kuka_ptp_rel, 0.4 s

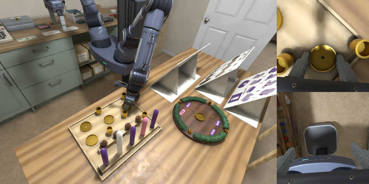R joints -39 16 -3 93 -15 83 40, 373 -58 336, 0 0 -100, 0 -100 0, 110. L joints 59 26 9 115 -11 28 -100, 304 438 24, 12 -17 -98, -83 -55 0, 53. Torso joints 583. Base. Camera 667 812 643, -55 -46 -69, -70 71 9

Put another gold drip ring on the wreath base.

R: PTP_REL {A1 0.00, A2 -0.07, A3 0.00, A4 0.07, A5 0.00, A6 -0.02, A7 0.01}
L: PTP_REL {A1 0.34, A2 -8.75, A3 -1.33, A4 1.17, A5 6.00, A6 3.96, A7 8.90}
L: GRIP(42.9)
